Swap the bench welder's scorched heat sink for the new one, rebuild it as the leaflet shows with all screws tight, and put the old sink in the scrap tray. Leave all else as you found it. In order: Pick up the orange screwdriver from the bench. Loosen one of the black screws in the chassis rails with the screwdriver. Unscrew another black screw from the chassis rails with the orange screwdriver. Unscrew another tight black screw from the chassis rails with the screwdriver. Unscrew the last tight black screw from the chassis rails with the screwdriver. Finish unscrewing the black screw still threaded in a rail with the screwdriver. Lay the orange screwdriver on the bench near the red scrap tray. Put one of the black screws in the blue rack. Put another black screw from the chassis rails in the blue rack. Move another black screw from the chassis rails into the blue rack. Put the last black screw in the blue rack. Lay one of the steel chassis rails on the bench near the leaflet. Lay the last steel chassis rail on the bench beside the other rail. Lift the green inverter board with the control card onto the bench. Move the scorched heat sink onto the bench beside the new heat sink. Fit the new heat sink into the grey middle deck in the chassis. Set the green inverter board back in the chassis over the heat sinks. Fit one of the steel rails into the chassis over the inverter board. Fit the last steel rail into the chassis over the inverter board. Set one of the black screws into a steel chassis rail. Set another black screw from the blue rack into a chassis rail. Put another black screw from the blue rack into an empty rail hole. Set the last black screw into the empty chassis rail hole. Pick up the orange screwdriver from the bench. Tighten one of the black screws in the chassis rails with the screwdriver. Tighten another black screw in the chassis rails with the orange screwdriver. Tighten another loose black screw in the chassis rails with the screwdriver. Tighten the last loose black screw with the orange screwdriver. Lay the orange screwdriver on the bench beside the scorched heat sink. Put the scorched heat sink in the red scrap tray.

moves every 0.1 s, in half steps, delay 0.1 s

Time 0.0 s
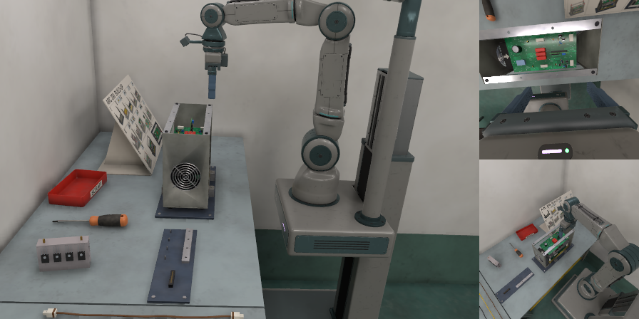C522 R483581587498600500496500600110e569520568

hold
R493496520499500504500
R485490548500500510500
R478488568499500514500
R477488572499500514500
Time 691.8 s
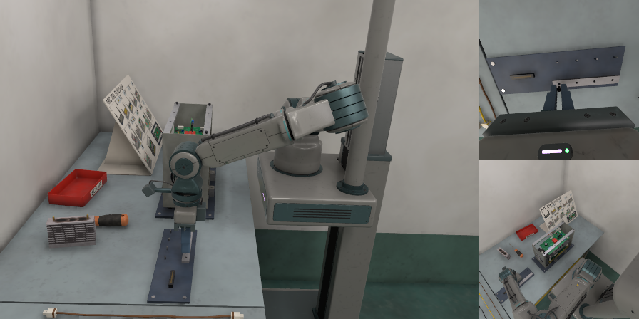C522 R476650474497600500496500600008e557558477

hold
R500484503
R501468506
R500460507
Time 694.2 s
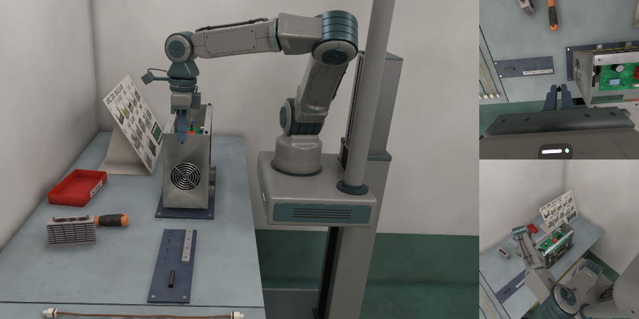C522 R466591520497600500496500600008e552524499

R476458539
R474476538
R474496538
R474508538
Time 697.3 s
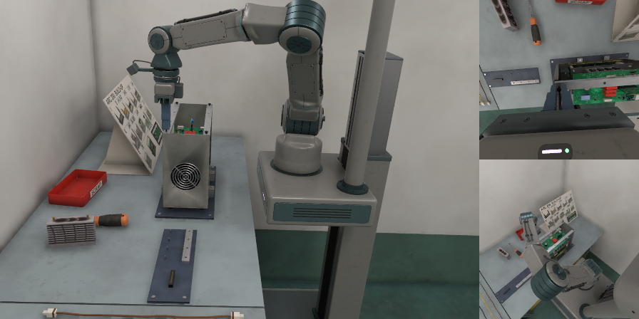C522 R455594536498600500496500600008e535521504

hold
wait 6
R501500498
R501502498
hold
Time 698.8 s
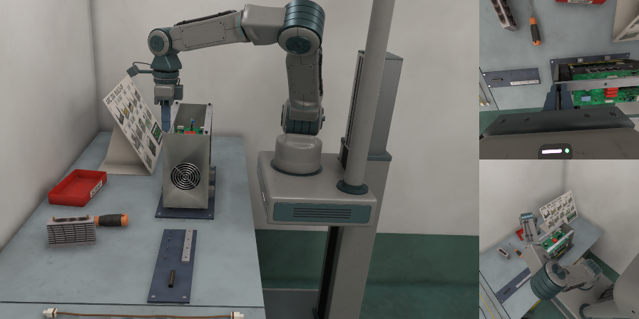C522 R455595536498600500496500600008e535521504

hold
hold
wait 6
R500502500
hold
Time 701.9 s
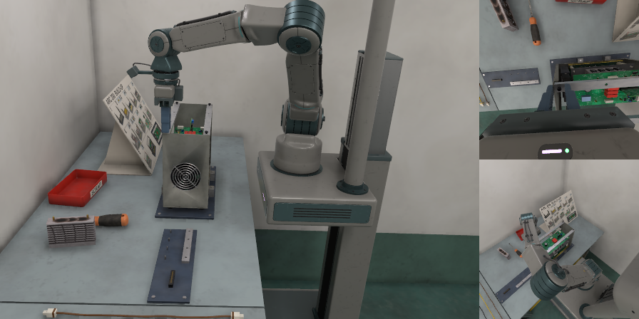C522 R455595536497600500496500600022e536521504

R502490501
hold
R499500502
hold
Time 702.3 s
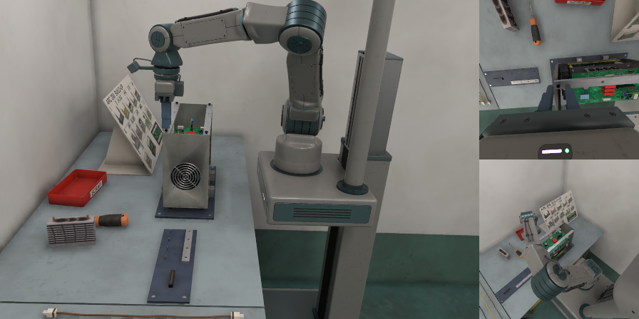C522 R455593536497600500496500600022e536520504

hold
hold
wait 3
R495494489499500502505
R491490479499500504511
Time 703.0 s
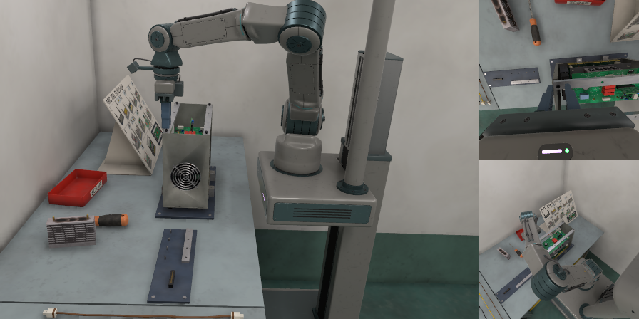C522 R455593535497600500496500600024e536520504

R491486476500500507500
R489490475500500510505
R478506466499500514500
R464524454499500519505
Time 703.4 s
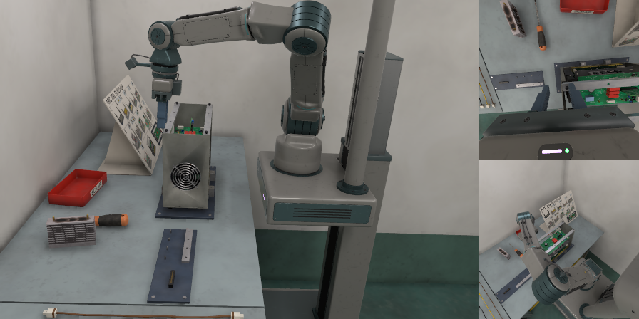C522 R452591529489599500496500600038e539522502

R458534449499500524500e511528471
R457534451498500526505
R457532451498500526500
R458536452499500524500
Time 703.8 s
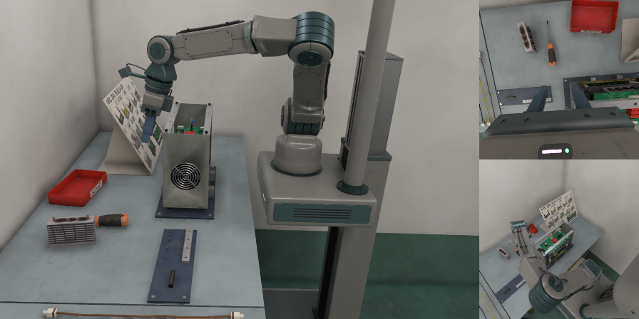C522 R442599518472596499496500600048e541527496

R464548468499500522500
R468558486499500519500e493526480
R470560498500500517500
R469560495500498517500
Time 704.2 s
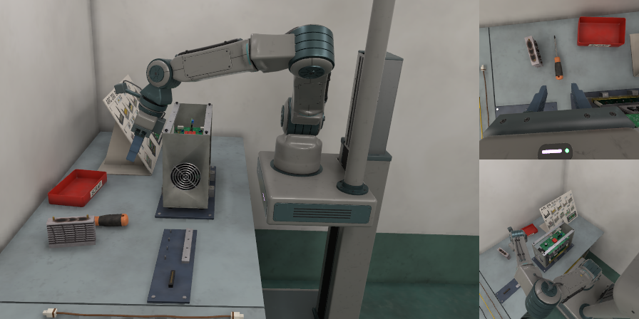C522 R435610514458591499496499600048e539533491

R471560496498498516500
R473560500498500516500
R474562498500500517500e479528485
R478562496500500517500
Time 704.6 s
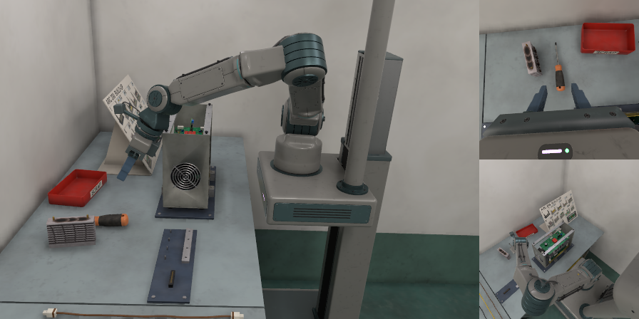C522 R428624513448585498496500600048e534538489

R483556500499500512500
R488548503500500507500
R489546502499500504500
R490546500499500504500
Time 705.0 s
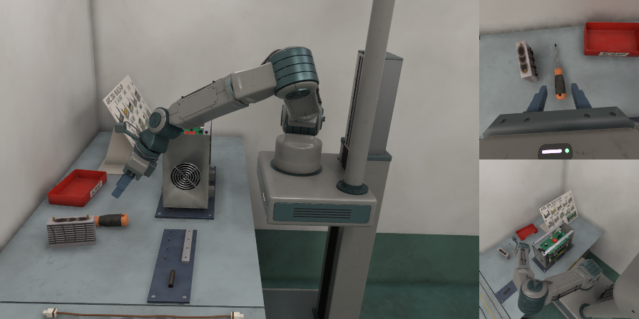C522 R425635513442582498496499600048e530545486

R490546500499500504500
R493544500499500504500
R496526499499500504500
R499508502
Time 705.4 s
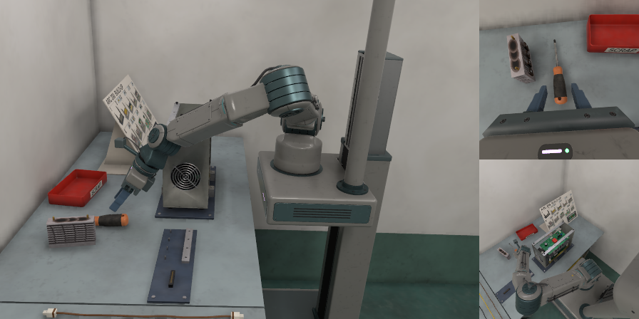C522 R423644513439580498496500600048e528554482

hold
hold
hold
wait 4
R500512500500498500500
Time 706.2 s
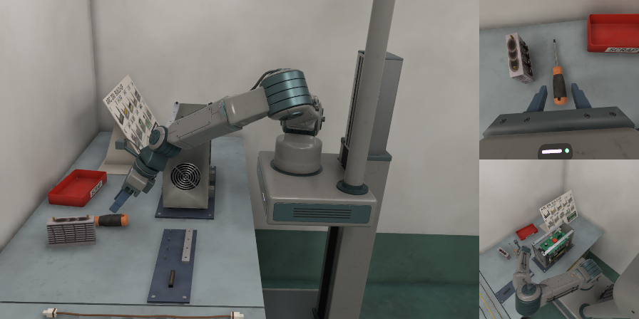C522 R423644513439579498496500600048e528554482

R497526500500498500503
R494530501500496500500
R496528502
R499526502500498500497
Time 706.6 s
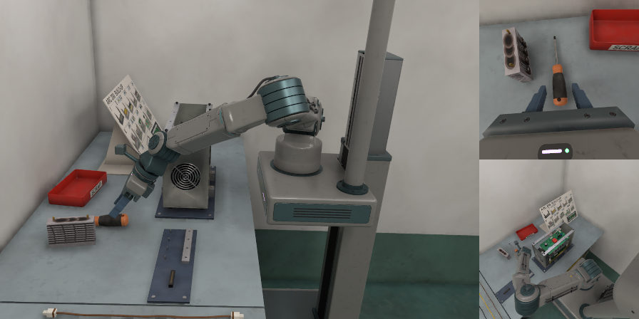C522 R423649513439579496494500600051e526560480

R499526502500498500500e490520497
R497522500500498500500
R498516499
R500512497
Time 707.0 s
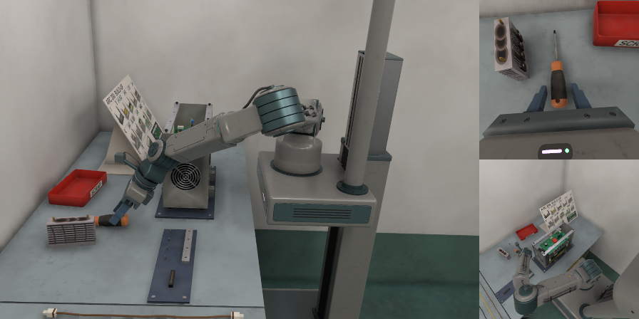C522 R422655513439579496493500600048e524564480

R498510499
R499510502500500500503e493502502
R500510500
R501506498500500500497e495494504
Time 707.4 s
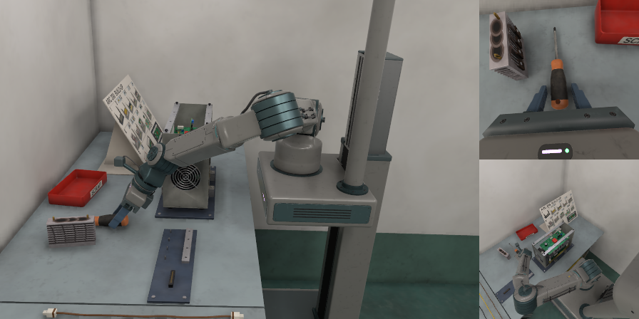C522 R422657513439579496493500600051e523565480

hold
hold
hold
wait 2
R499500502500500500497
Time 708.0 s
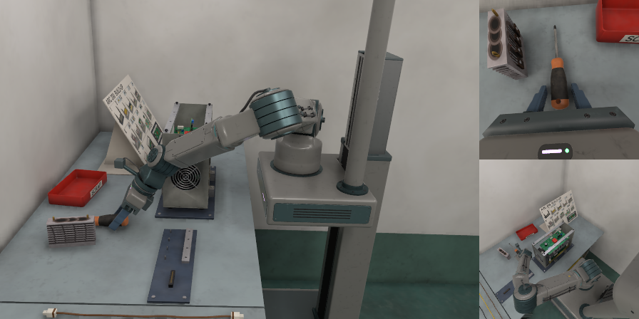C522 R422657513439579496493500600048e523564480

hold
R500500500500500500497
hold
R500500500500500500497
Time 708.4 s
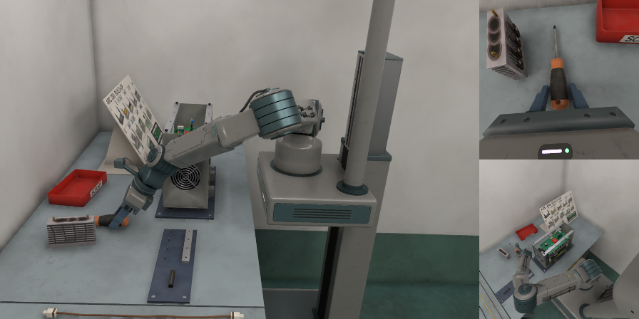C522 R422657513439579496493500600042e523564480

hold
R500500500500500500497
hold
R500498500500500500497
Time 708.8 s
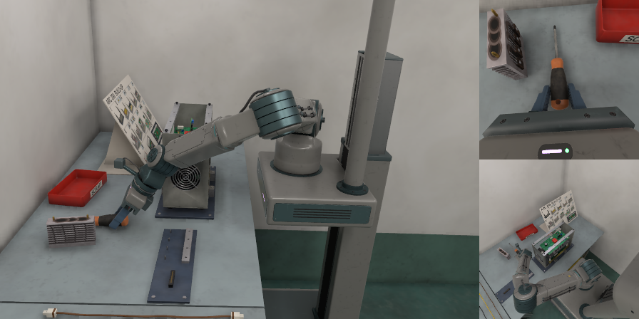C522 R422657513439579496493500600036e523564480

hold
R500500500500500500497
hold
hold
hold
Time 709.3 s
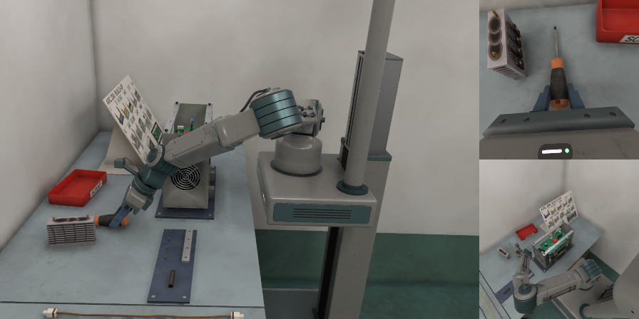C522 R422657513439579496493500600033e523564480

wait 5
R500490500
R500480500
R499476502
R497480500
